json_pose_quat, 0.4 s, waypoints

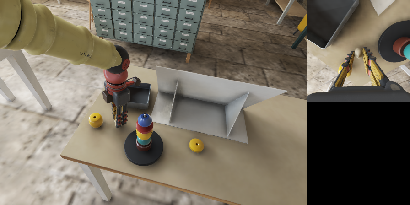R 661 -348 39, -5 6 -100, -77 -64 0, 29. Camera 254 -461 604, 67 -4 -74, 1 -100 6
{"arm": {"position": [0.661, -0.348, 0.039], "rotation": [0.015, -0.904, 0.427, 0.034], "gripper": 0.029}}

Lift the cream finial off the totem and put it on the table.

{"arm": {"position": [0.662, -0.351, 0.042], "rotation": [0.028, -0.902, 0.426, 0.062], "gripper": 0.019}}
